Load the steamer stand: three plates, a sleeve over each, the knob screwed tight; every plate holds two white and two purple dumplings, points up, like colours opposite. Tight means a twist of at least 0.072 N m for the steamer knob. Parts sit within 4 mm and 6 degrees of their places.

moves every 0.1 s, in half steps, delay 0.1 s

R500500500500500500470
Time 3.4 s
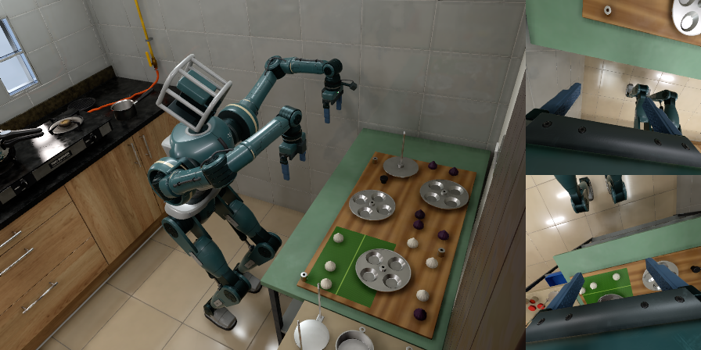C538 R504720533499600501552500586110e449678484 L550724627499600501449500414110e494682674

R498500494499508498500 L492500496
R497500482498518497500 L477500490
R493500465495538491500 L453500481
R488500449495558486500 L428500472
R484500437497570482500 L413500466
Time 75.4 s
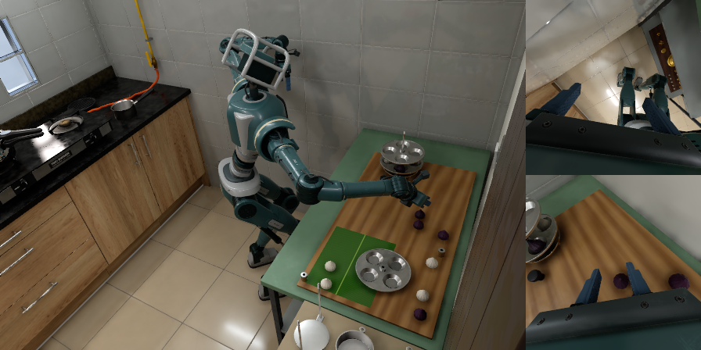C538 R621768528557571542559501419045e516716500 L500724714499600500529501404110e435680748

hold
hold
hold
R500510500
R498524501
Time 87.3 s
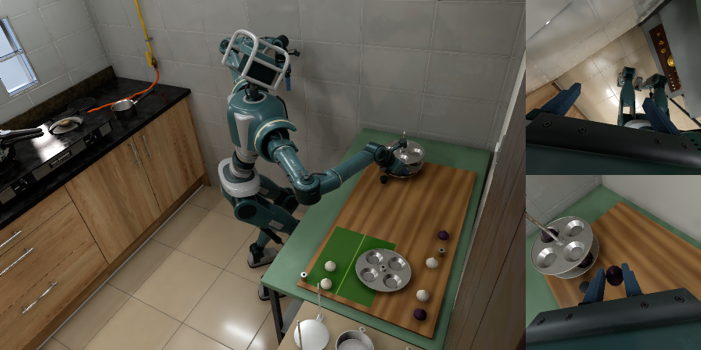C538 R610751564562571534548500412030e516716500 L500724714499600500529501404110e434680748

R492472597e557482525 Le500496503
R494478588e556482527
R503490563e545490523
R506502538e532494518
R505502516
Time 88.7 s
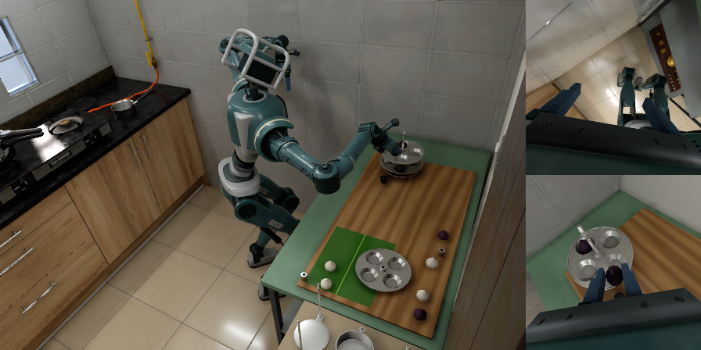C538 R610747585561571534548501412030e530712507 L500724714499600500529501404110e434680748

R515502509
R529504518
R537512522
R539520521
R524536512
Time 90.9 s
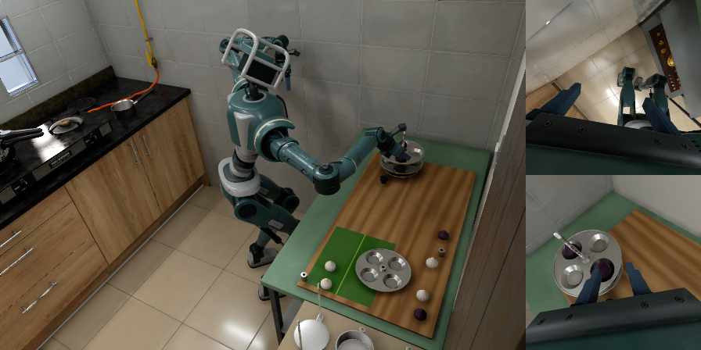C538 R615750574563571531544501410046e525714503 L500724714499600500529500404110e434680748

R499514390500510500500
R500516389500510500500
R500518389500510500500
R499518390500512500500e455512487 Le500500500
R500518392500512500500e461512489
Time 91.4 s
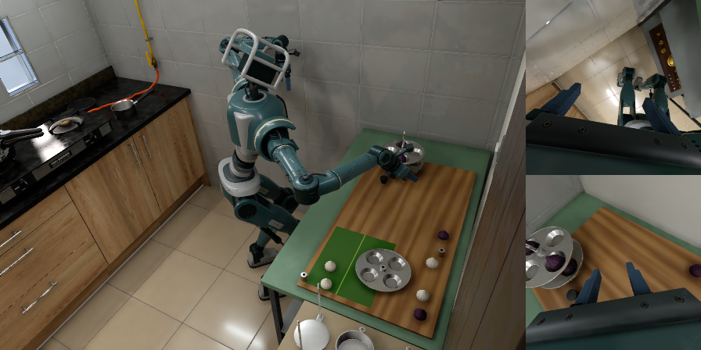C538 R615754543566571525535501406046e509716498 L500724714499600500529500404110e434680748

R500516392500510500500e468510494
R499518390498510501500
R500516389500510500500
R500518389500510500500
R499518390498512501500
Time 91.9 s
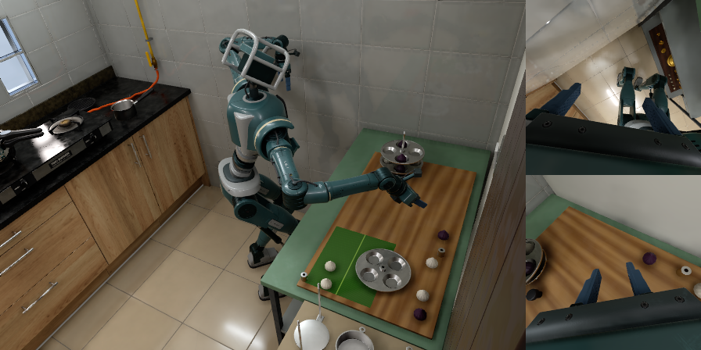C538 R615758512568571519526501403046e502718496 L500724714499600500529500404110e434680748

R499516390498512501500
R500516392500510500500
R500518392499510498500e514506505
R500524394499510498500e524506505
R501528403500510500500
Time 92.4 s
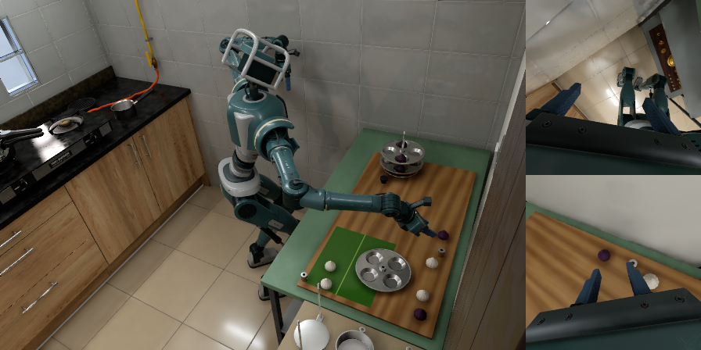C538 R615763482570571512516501401046e506718497 L500724714499600500529500404110e434680748

R500530432498508501500
R499526463
R499514483
hold
hold
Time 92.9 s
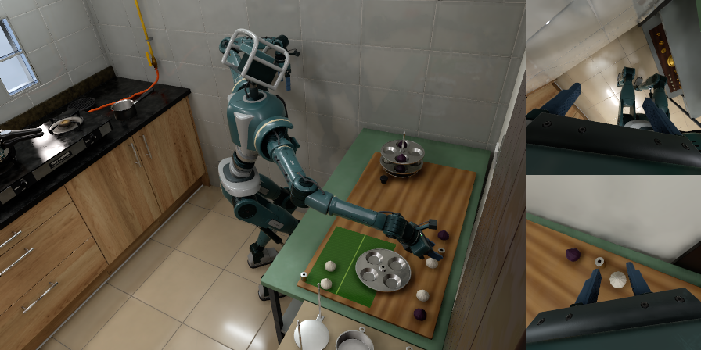C538 R615769468570571509511501401046e511718498 L500724714499600500529500404110e434680748

hold
hold
R500512500
R498526501
R500540503
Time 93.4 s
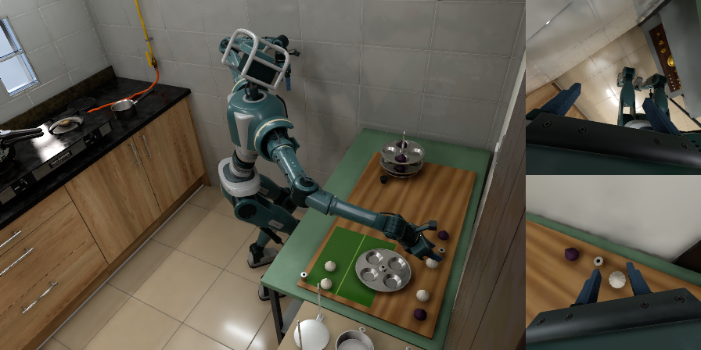C538 R615772469570571508511501401046e511718498 L500724714499600500529501404110e434680748

R501548502500500500497
R500540500
R499526498500500500497
R499512498
R500504500500500500497
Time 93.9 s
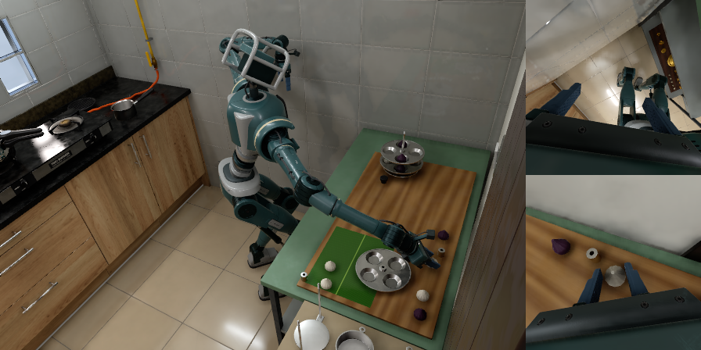C538 R615781469570571508511501401040e514718499 L500724714499600500529501404110e434680748

hold
R500500500500500500497
hold
R500500500500500500497
R500496500
R501484502
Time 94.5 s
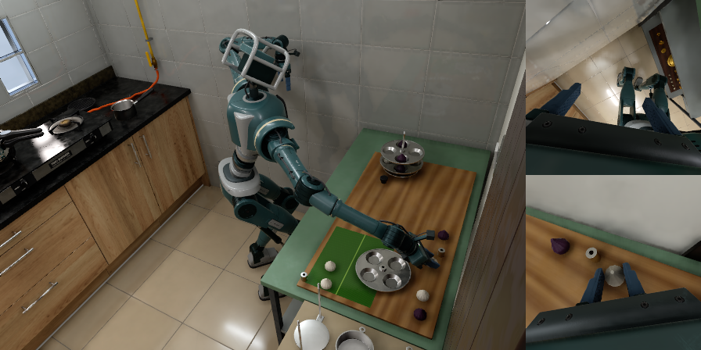C538 R615781469570571508511501401034e514718499 L500724714499600500529501404110e434680748

R500468507500500500497
R503452523500494500496
R506438541500488500508
R509442564500482500508
R512452584500476500500
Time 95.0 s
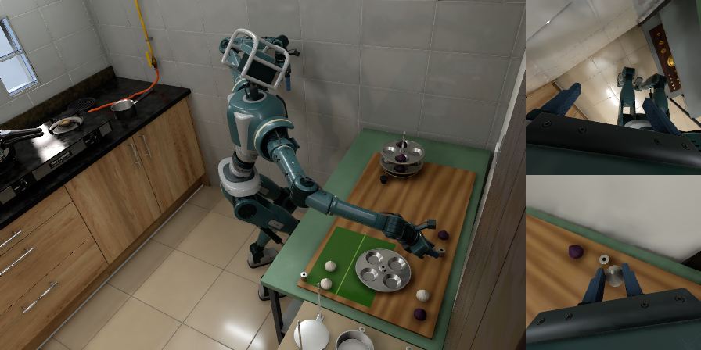C538 R616769475570571513517500402031e509718498 L500724714499600500529501404110e434680748

R514466597502472499500
R514476603502470499500
R513480606500470500500
R515480605500470500500
R514482603501470502500
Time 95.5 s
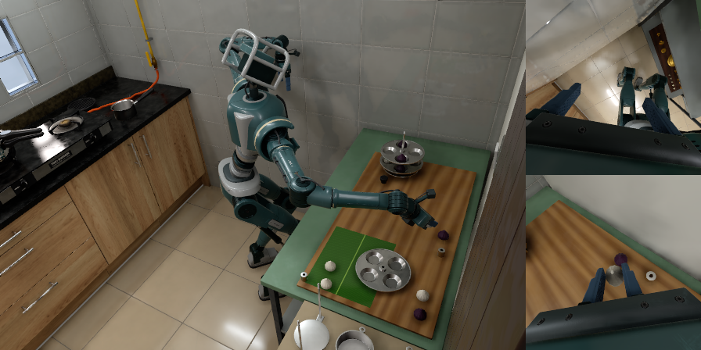C538 R619761503564571531543500410030e511717498 L500724714499600500529501404110e434680748

R514482603501470502500
R514482603500472500500
R514480603502472499500
R514480603502470499500
R514480603500470500500e546486520
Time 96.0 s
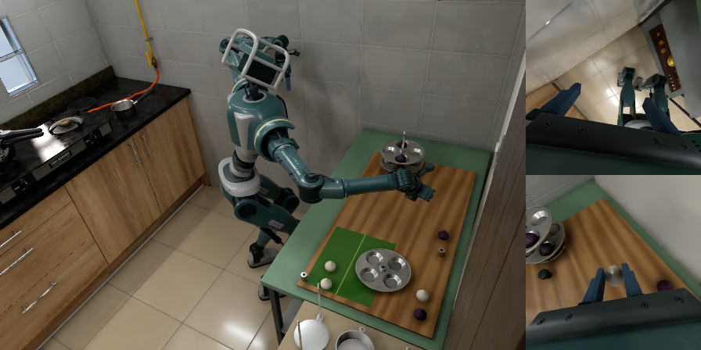C538 R623756529554571546564501424030e518715501 L500724714499600500529501404110e434680748

R512482601500470500500e548482523 Le498496501
R512482601500472500500e550482529
R514480600500472500500
R514478600500472500500
R512482601500472500500
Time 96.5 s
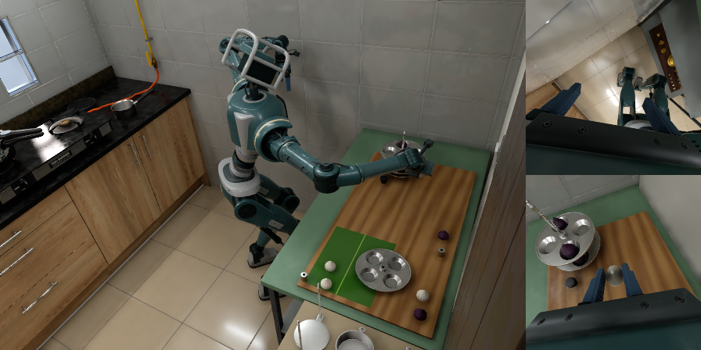C538 R626751558539571559583501445030e532711508 L500724714499600500529500404110e434679748

R511484600500472500500
R513486596502474499500
R514490590502476499500
R510498568500484500500e537488542
R507502542500492500500
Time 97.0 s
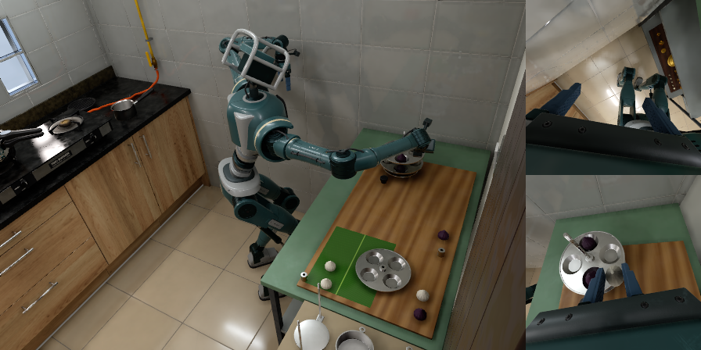C538 R630746587521570568595501470030e549708523 L500724714499600500529501404110e434679748

R503500518
R501502504
hold
hold
R505500516500498500500
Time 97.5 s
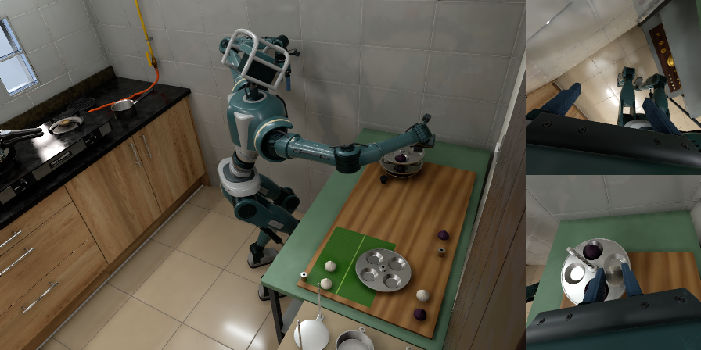C538 R631747591520570568596501472030e550707524 L500724714499600500529501404110e434679748

R510504533
R513512543
R512522541
R508536527
R503546508
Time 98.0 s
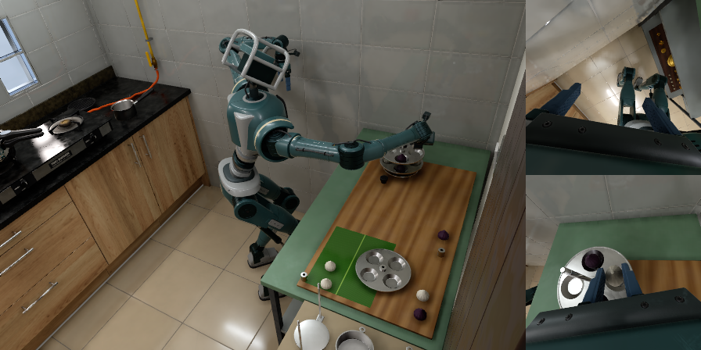C538 R634752600519570568596501472030e555709531 L500724714499600500529500404110e434679748

R500542500
R499530498
R500516500
R500504500500500500511
hold
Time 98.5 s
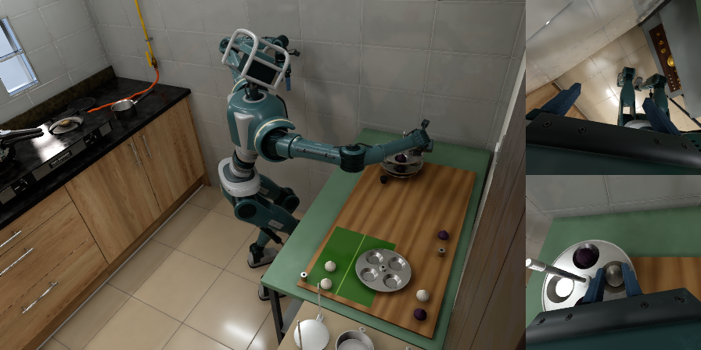C538 R634759600519570569596501472031e555712531 L500724714499600500529501404110e434679748

hold
hold
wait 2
R498484491
R494468479500502500500
R487462454500504500500
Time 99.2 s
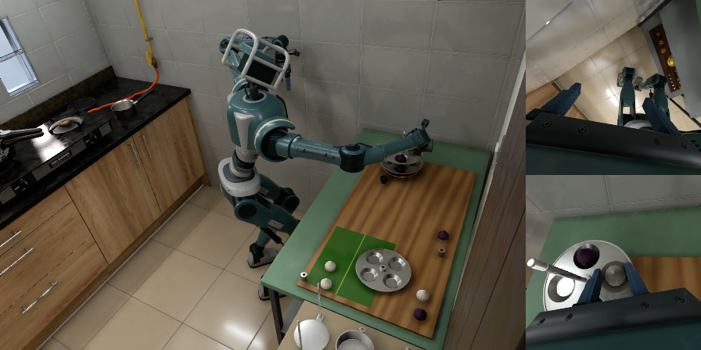C538 R634756599520570568596501472041e554711529 L500724714499600500529500404110e434679748

R481466429500506500504
R476480410501508502500
R473494400500510500500
R471506396500510500500
R469512398500508500500e443504453
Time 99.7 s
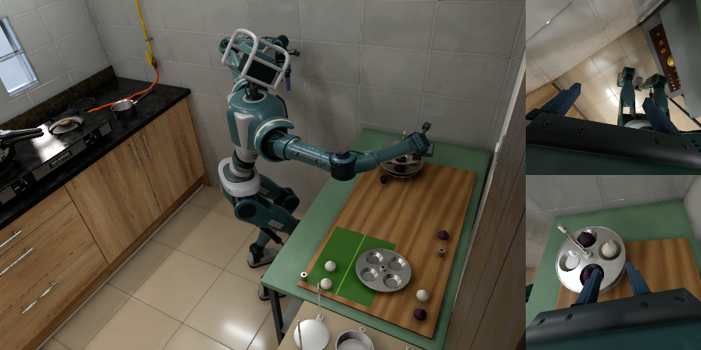C538 R628751579524570567594501466045e544710517 L500724714499600500529500404110e434679748

R463516400498508501500
R457514402500510503500
R448516406500510500500
R442516411500508500500
R437514415500508500500
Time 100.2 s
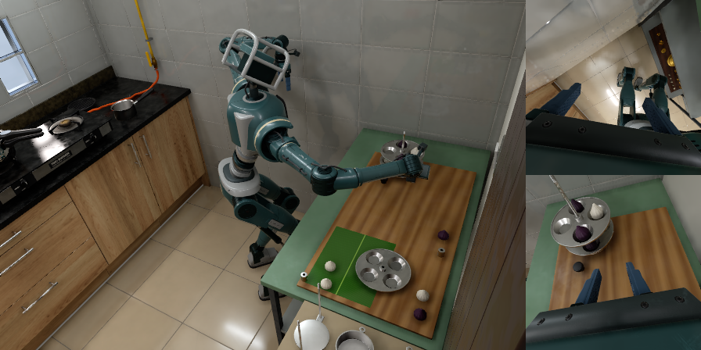C538 R617754551530570564590501457045e526714504 L500724714499600500529500404110e434679748

R432512418500508500500
R426510423501506502500
R423510426498506501500
R420510428498506501500e417522488
R418510432500506500500e417524493
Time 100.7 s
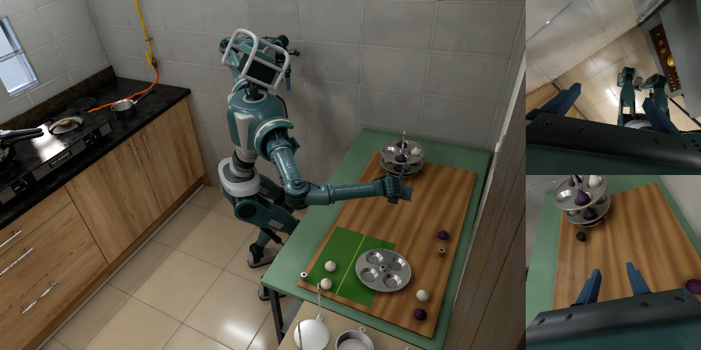C538 R597757529535570562587500451045e503718497 L500724714499600500529500404110e434679748

R417510435500506500500e416520499
R414508435501506502500e420514504
R414508435501506502500e423514509
R416508433500506500500e429514512
R416510433500508500500e431512515
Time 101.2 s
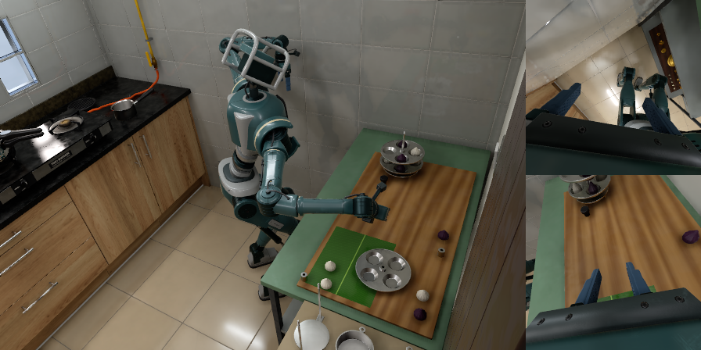C538 R571760508539570559583500445045e476725498 L500724714499600500529501404110e434679748

R416508433500510500500e441510515
R418508432498510501500
R418510432500510503500
R418510432501512502500
R420510433500514500500e461506518
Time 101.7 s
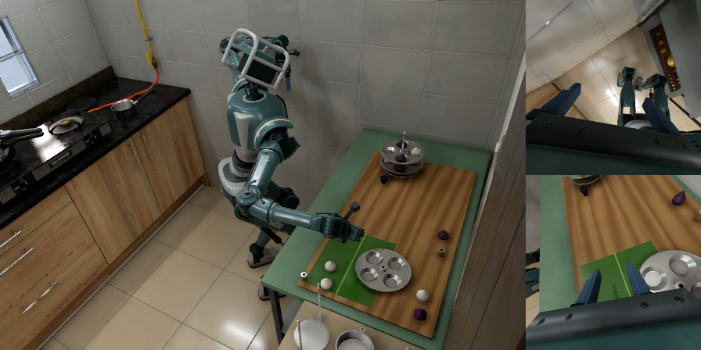C538 R548762489545570555577501437045e461726502 L500724714499600500529501404110e434679748

R422516434500514500500e468512517
R428522439500514500500
R451526457498510501500
R475524477498506501500
R491516492
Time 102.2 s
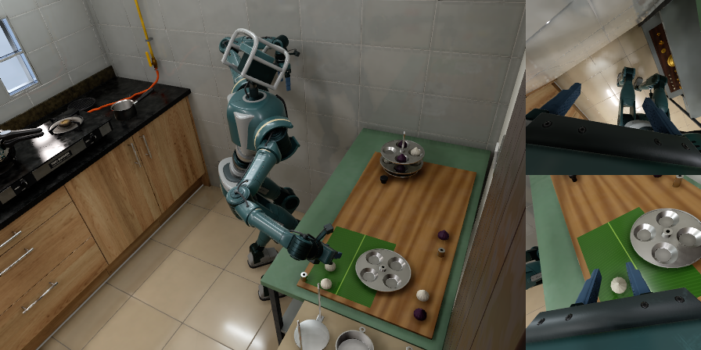C538 R531767474551570550570500428045e455728505 L500724714499600500529500404110e434679748

hold
hold
hold
hold
R500510500
R500524500
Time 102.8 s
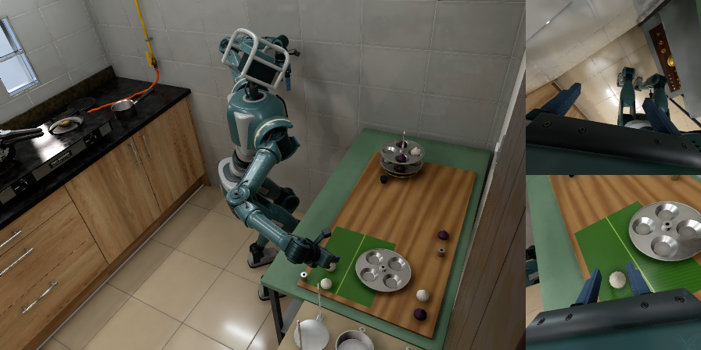C538 R530769473551571549569500428045e455728506 L500724714499600500529500404110e434679748

R500538500
R500546500500500500497
R500540500500500500496
R500526500500500500497
R500512500
